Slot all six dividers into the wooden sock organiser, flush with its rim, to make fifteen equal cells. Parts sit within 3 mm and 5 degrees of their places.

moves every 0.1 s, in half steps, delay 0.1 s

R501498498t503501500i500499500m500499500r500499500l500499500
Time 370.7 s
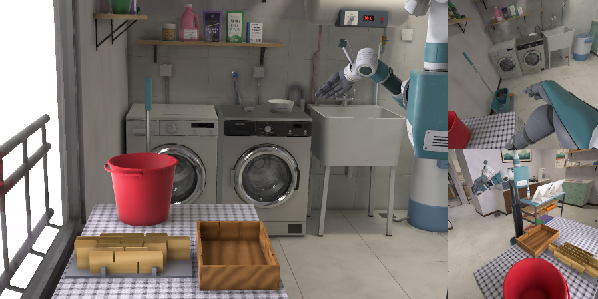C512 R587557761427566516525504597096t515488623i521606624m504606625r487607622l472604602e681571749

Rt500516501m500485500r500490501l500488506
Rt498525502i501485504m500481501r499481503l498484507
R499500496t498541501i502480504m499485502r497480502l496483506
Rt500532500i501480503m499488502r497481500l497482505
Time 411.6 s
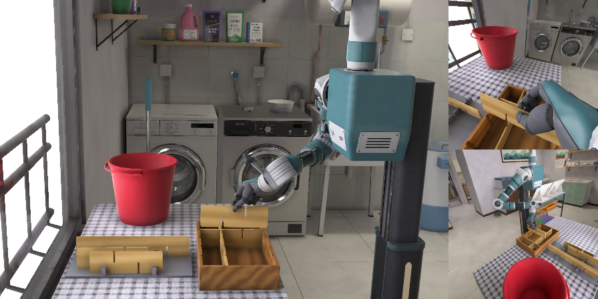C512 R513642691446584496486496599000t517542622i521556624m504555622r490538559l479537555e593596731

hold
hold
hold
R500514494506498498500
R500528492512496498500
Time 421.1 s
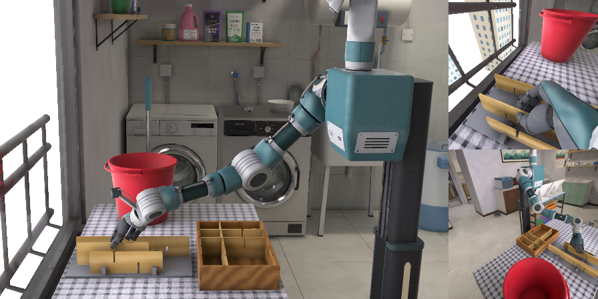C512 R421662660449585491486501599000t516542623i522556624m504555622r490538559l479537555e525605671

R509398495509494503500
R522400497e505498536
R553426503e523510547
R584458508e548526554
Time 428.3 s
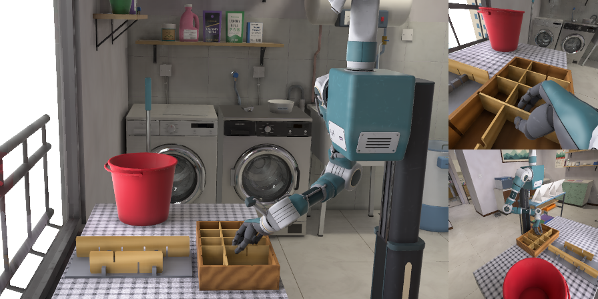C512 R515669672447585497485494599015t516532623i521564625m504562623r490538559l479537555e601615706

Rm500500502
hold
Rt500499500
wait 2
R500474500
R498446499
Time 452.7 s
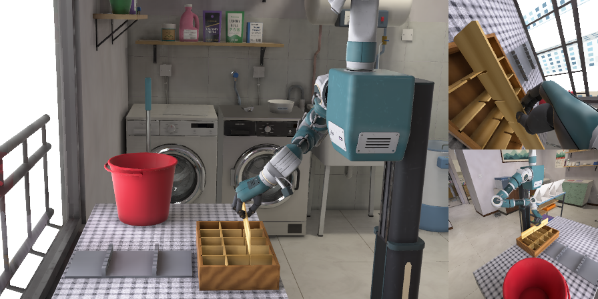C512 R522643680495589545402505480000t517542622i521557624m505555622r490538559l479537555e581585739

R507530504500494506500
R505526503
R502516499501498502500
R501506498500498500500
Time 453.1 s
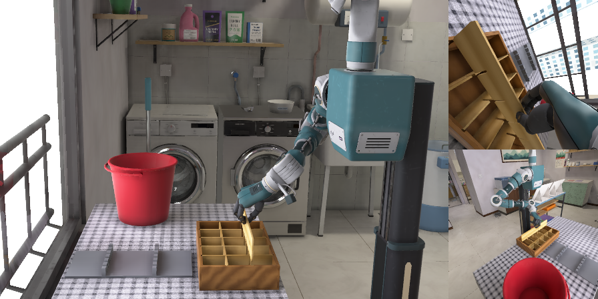C512 R523649682490589545403501476000t517542622i521557624m505555622r490538559l479537555e583584740

hold
hold
hold
hold
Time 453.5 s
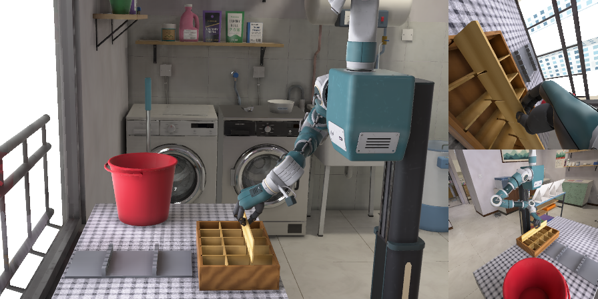C512 R523650681490589545403501476000t517542622i521557624m505555622r490538559l479537555e583584740

R499500498
R498500499
hold
hold
hold
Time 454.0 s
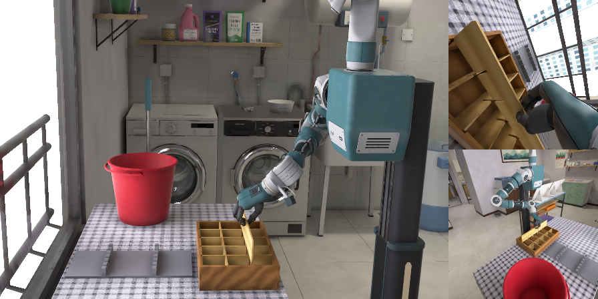C512 R522650682490589545403501476000t517542622i521557624m505555622r490538559l479537555e583584740

R501506498
R501512498
R502516499
R502516499
hold
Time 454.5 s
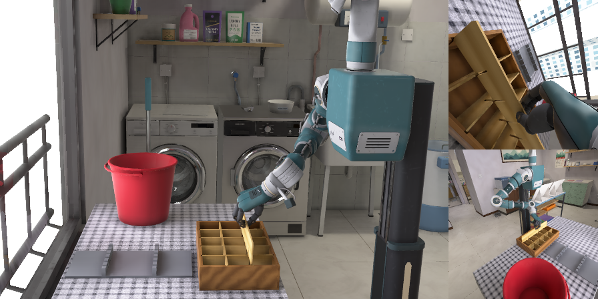C512 R522652682490589545403501476000t517542622i521557624m505555622r490538559l479537555e583585740

R501504498
hold
hold
hold
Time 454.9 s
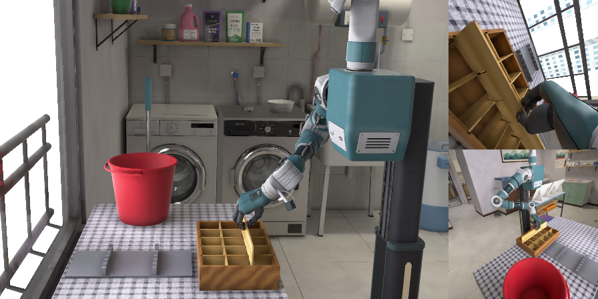C512 R522654682490589545403501476000t517543622i521557624m505555622r490538559l479537555e584586739

R499492498
R499486498
R499482498
R501486498
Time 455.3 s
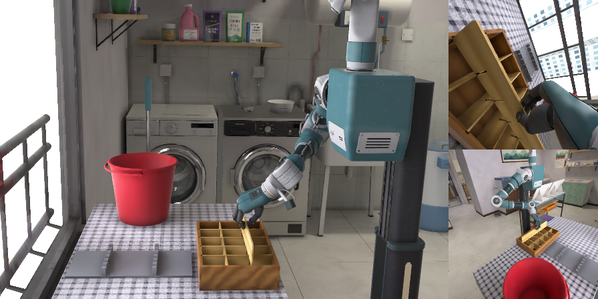C512 R522652682490589545403501476000t517543622i521557624m505555622r490538559l479537555e583585739

R501490498
R501492498
R501494498501500502500
hold
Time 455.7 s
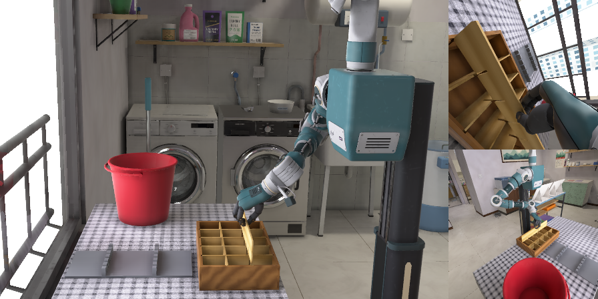C512 R522650682490589545403501476000t517543622i521557624m505555622r490538559l479537555e583584740

hold
hold
R499506498
R501514498
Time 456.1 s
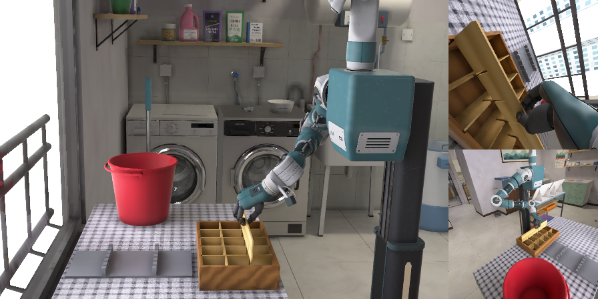C512 R522650682489589545403501476000t517543622i521557624m505555622r490538559l479537555e583584740

R501518498
R502516499
R501510498
hold
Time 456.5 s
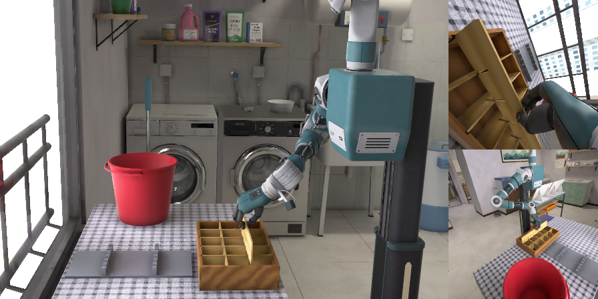C512 R522653682489589545403501476000t517542622i521557624m505555622r490538559l479537555e584586739

hold
hold
R503492495
R503486495
R501482496
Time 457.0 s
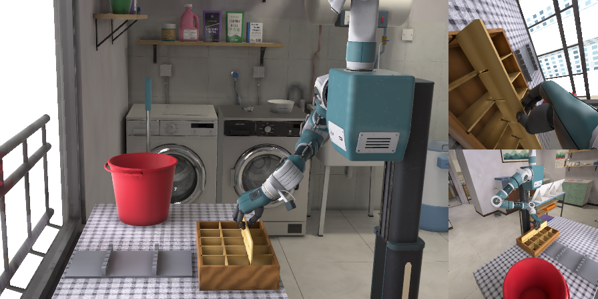C512 R522653682489589545403501476000t517542622i521557624m505555622r490538559l479537555e584586739

R499486496
R499490498
R501492498
hold
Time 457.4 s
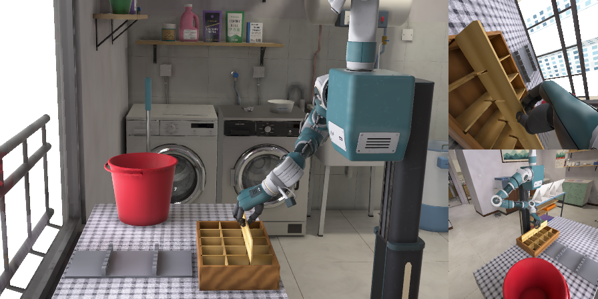C512 R522650681489589545403501476000t517542622i521557624m505555622r490538559l479537555e583585740

hold
hold
R501500498
R501500498502498499500
hold
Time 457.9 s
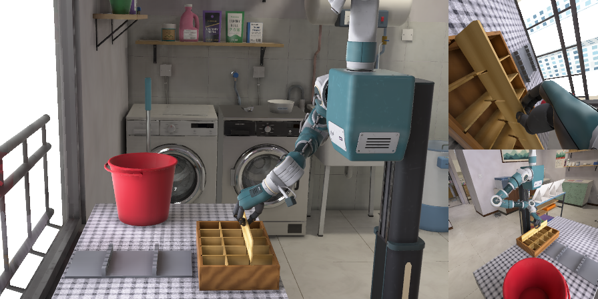C512 R522650681489589545403501476000t517542622i521557624m505555622r490538559l479537555e583585740

hold
R501500498502500499500
R501502498502498499500
hold
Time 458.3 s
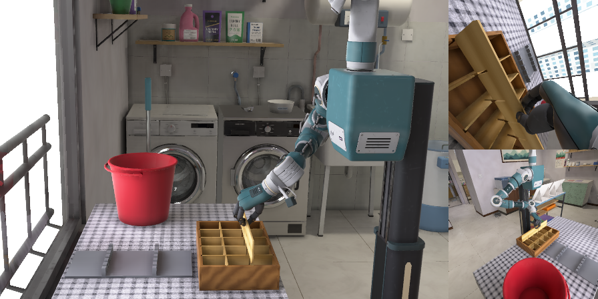C512 R522650681489588546403502475000t517542622i521557624m505555622r490538559l479537555e583585740

hold
hold
R501504498
R501510498
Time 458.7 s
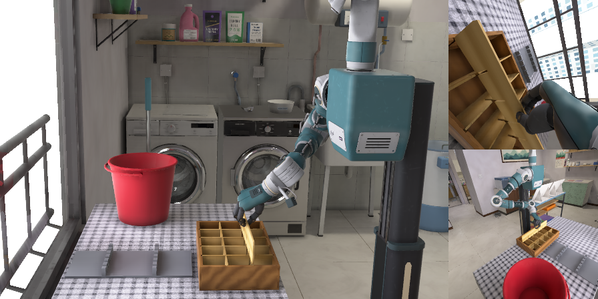C512 R522650681489588546403502474000t517542622i521557624m505555622r490538559l479537555e583585740

R501516498e498500499
R501516498
R501510498
hold
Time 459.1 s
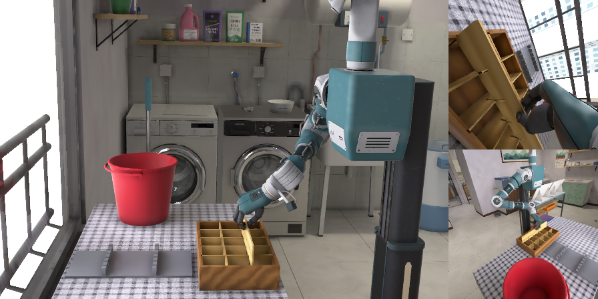C512 R522653681489588546403502474000t517542622i521557624m505555622r490538559l479537555e583586739

hold
hold
R500508500
R500518500
R502526499
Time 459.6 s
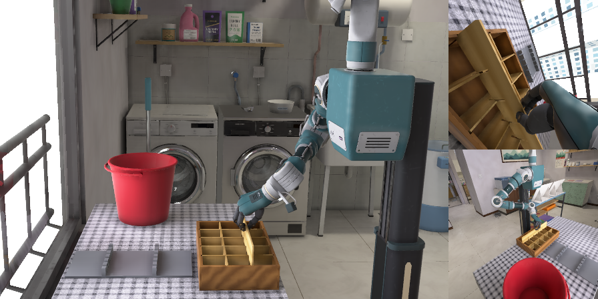C512 R522655681489588546403502474000t517542622i521557624m505555622r490538559l479537555e584586739

R501526498
R501526498
R501528498
R502532499
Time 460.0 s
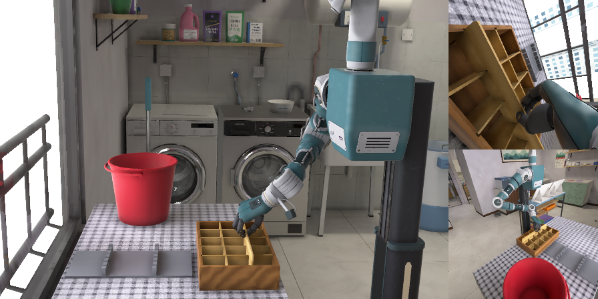C512 R522660681489588546403502474000t517542622i521557624m505555622r490538559l479537555e585589737

R502536499
R501532498
R501528498
hold
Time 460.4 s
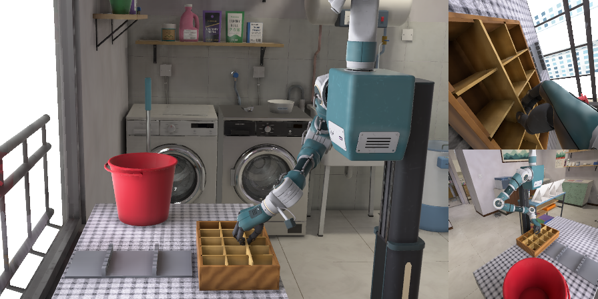C512 R522667681489588546403502474000t517543622i521557624m505555622r490538559l479537555e586592735

R502506499
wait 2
Rt500497499i500504500m500504500
Rt500494499i499504500m501504500
Ri498504500m501504500
